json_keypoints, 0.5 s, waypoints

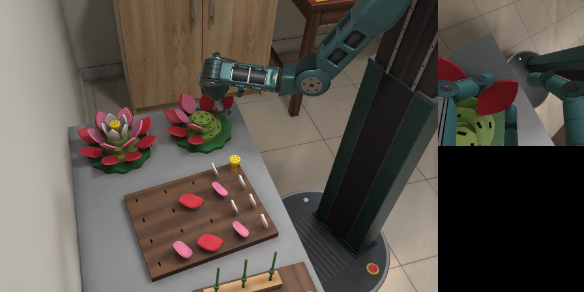R 243 -360 93, -54 1 -84, -22 96 15, 52, tips 0 -34 153, 29 17 152, -31 18 153. Base. Camera 913 504 1057, -40 -55 -74, -83 56 3
{"arm": {"points": [307.9, -361.2, 193.5, 250.5, -395.1, 87.5, 234.9, -325.8, 98.1], "thumb": [0.0, -33.9, 152.7], "index": [28.7, 16.6, 151.8], "middle": [-30.9, 17.8, 152.9]}, "base": [0.0, 0.0, 0.000]}

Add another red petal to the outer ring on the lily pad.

{"arm": {"points": [306.9, -361.4, 185.4, 249.6, -394.3, 79.3, 234.5, -327.1, 89.5], "thumb": [0.0, -32.6, 152.4], "index": [28.9, 16.5, 151.7], "middle": [-29.0, 16.3, 152.2]}, "base": [0.0, 0.0, -0.001]}
